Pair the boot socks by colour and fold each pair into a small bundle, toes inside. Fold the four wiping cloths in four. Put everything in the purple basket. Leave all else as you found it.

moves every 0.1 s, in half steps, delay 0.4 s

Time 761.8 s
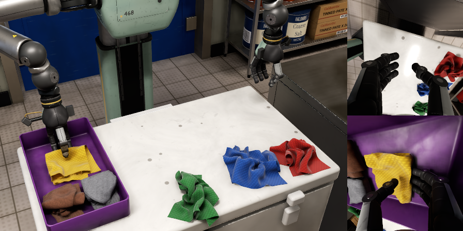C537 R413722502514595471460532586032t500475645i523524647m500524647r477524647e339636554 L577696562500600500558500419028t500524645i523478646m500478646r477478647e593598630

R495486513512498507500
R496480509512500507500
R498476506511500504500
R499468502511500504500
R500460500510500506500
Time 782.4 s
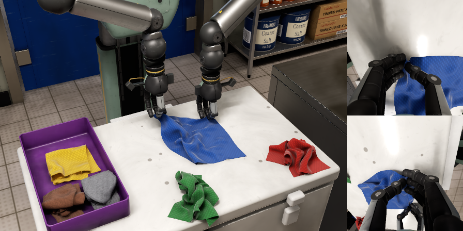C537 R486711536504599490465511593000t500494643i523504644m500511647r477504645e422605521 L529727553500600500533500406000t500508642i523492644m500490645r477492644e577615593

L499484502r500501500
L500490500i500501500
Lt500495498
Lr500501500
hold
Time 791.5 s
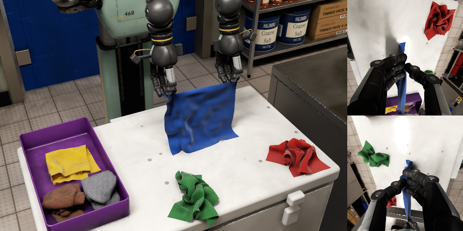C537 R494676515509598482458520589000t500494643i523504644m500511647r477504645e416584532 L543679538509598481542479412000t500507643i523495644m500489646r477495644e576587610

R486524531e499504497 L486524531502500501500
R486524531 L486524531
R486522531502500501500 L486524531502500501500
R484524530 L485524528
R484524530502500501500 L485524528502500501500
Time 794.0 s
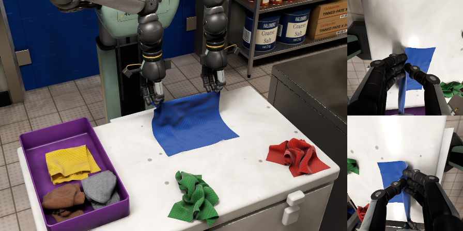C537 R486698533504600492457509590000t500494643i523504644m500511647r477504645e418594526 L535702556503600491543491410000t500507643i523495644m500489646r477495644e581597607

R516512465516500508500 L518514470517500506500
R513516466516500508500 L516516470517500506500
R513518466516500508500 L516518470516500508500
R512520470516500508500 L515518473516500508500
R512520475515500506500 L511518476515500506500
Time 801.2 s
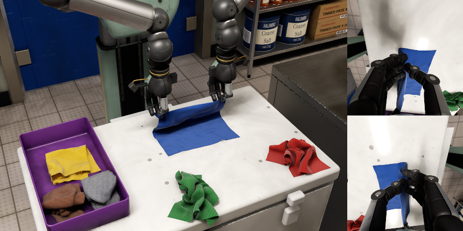C537 R488705529497600507457493590000t500494643i523503644m500511647r477504645e422601523 L539705549497600506542507410000t500506643i523495644m500489647r477495645e579601602

R513516473512500507500 L511518472512500507500
R513520473512500507500 L513520473512500507500
R512522475512500507500 L514522475513500505500
R511524478513500505500 L511522476511500504500
R510522480511500504500 L507522481511500504500
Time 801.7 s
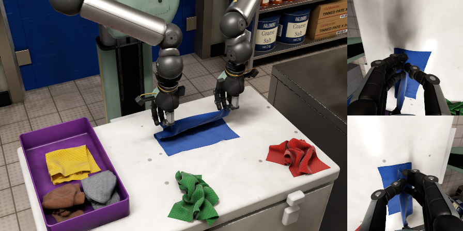C537 R492709520491598519458479588000t500494643i523503644m500511647r477504645e430606522 L543709541491598519542521411000t500506643i523495644m500489647r477495644e573605593

R506522483507500505500 L506522483509500504500
R506522485505500504500 L506522485507500503500
R504522489506500502500 L506522490506500502500
R506522490506500502500 L504520489506500502500
R504522491506502502500 L504520491506500502500
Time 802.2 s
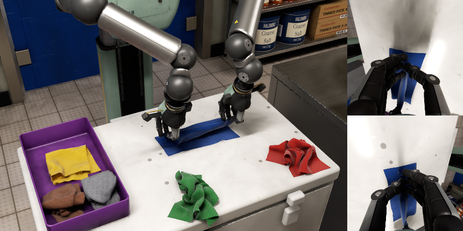C537 R495715514486594530459466585000t500494643i523503644m500511647r477504645e443613524 L546715534486594530540533415000t500506643i523495644m500489647r477495644e563612583

R502520494506500502500 L503520493504500501500
R501512498 L501512498502500501500
hold
hold
hold
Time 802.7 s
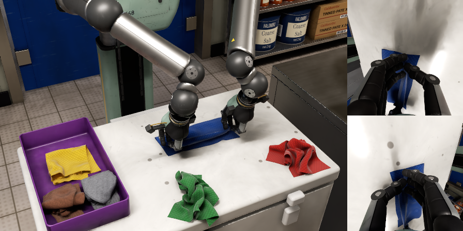C537 R497722510483592536461461583000t500494643i523503644m500511647r477504645e452620526 L547722531484592536539539417000t500506643i523495644m500489647r477495644e554620576

hold
hold
R497500501t500504498i500501500m500492497r500501500 L499500502t500496498i500499500m500506498r500499500
Rt500498500i500506501m500498498r500506501 L499502502t500502500i500495501m500501499r500495501
R499500502498502499500t500490502i500512502m500504499r500511502 L499502502498498499500t500510502i500489502m500496500r500489502
R500500500t500487502i500513502m500506499r500512502 L500502500t500512502i500489502m500494500r500489502
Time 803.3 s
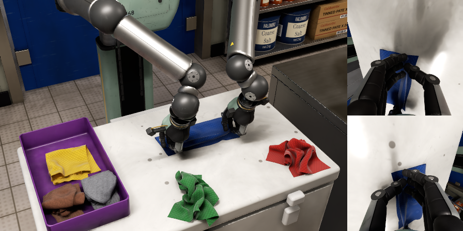C537 R497723510483592536460460583000t500494643i523503644m500511647r477504645e454622527 L548722530483592536539540417000t500506643i523495644m500489647r477496644e553622575

R501500498498500499500t500488502m500506500 L500500500498500499500t500511502m500494500
R501502496496500499500t500493501 L501500498498500499500
R501502496494500498500 L503500497494500498500r500498500
R500500494493500497500 L503500497493500497500t500501500i500499500
R501498492491500496500 L504500495491500496500
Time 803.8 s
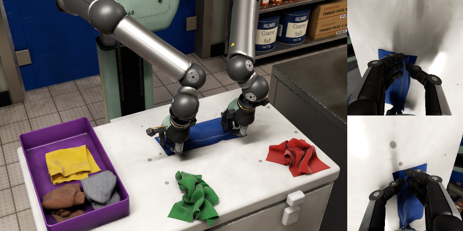C537 R497723509483592536461460583007t500488644i523512646m500513646r477512646e454622527 L548723530483592535540539417008t500512644i523487646m500487647r477487646e553622575

R504498491489500496500t500499500i500501500m500501500r500501500 L504500491489500496500t500501500i500498500m500499500r500499500
R505500491490500494500 L504500489491500496500i500499500r500499500
R506500490491500495500r500501500 L504498489491500495500i500499500
R504498489493500497500 L506498490491500495500
R504498489493500497500e499510497 L506498490493500497500
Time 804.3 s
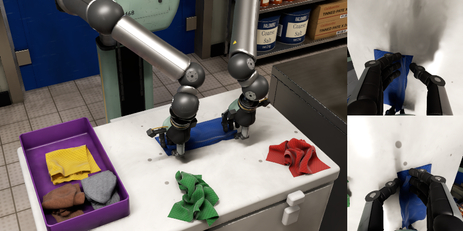C537 R498724507485594531460466585018t500481645i523517646m500517646r477517647e452621526 L549724528485594530540534415018t500519645i523483647m500483647r477483647e556622576

R504498489493500497500 L506498490493500497500e503512499
R503498486493500497500t500499500i500501500m500501500r500501500 L504496489493500497500t500502500i500498500m500498500r500498500
R504496489491500495500t500495500i500505500m500505500r500505500 L504496489493500497500t500505500i500495500m500495500r500495500
R504492491491500495500 L505492491491500495500
R504480491491500496500 L503480493490500494500
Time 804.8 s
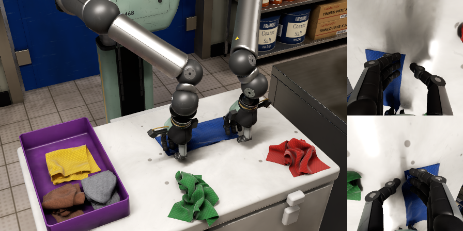C537 R500724503489597523459474587019t500481645i523518646m500518646r477518647e450621525 L551724524489597523541525413020t500520645i523482647m500482647r477482647e558621577

R505466491489500496500t500499500i500501500m500501500r500501500 L503468493489500496500
R502460494489504496500t500497500i500503500m500503500r500503500 L504460495491500496500
R498460499491508496500t500494500i500506500m500506500r500506500 L504460500491500496500
R492460503493516497500t500490500i500509500m500509500r500509500 L508460507491500496500
R484462507493526497500t500491500i500509500m500509500r500509500 L519464518493500495500
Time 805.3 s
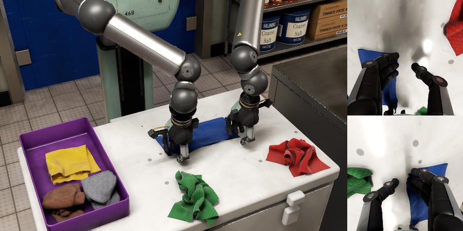C537 R502722499492598516458483589028t500476645i523522646m500522647r477522647e447619524 L552722520493599515542517411028t500524645i523478647m500478647r477478647e561620579

R479462511492530499500i500506500m500506500 L531464525495500496500
R475464516492530499500 L535466531494500498500
R472466517492530499500 L540468535493500497500
R474470518494530500500 L543470538493500497500t500498500i500502500m500502500r500502500
R476476518496530500500 L540474535i500501500m500501500r500501500
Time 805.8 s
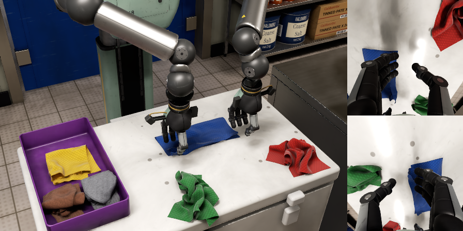C537 R501712499497600508469492595043t500469645i523530647m500530647r477530647e439612523 L555712521497600507543508410029t500524645i523477647m500477647r477477647e567612585

R480482518496530499500 L539478532498500499500t500494498i500503499m500503499r500503499
R481486516498530499500 L538480530499500497500t500498500i500502500m500502500r500502500
R483488517500532500500e488486504 L535480531t500496499
R485488518500532500500e493480508 L533482530500500500500t500500501e513486527
R485488518499530502500e492488503 L536484533t500498500i500501500m500501500r500501500
